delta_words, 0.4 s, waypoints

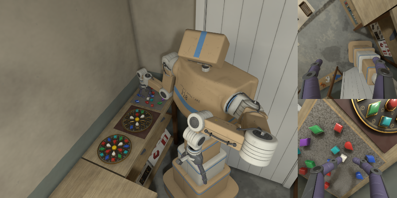R -165 1177 1375, 0 100 0, -98 0 -22, 26, tips 0 -21 146, 0 21 147. L 95 891 509, 0 100 0, -53 0 85, 126, tips 0 75 146, 0 -74 147. Base. Camera 2001, -8 66 75, 99 12 0

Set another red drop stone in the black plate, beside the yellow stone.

R right 53 down 12 away 83 ccw 7 open 1t500500500i500500500 L right 0 tipaway 0 B500500500
